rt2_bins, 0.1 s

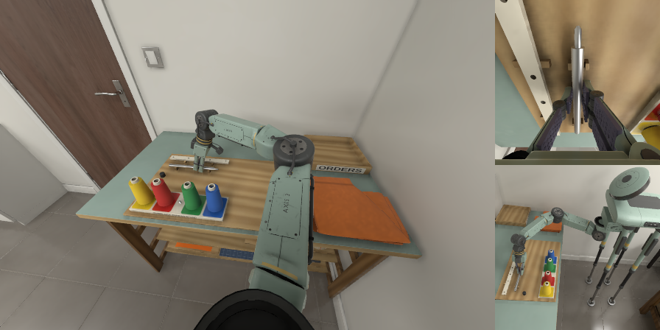R 803 279 814, 1 31 -95, -100 4 0, 15. Base. Camera 241 7 1310, 76 7 -64, 9 -100 0

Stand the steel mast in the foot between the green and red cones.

0 128 128 142 128 128 128 255 128 128 128
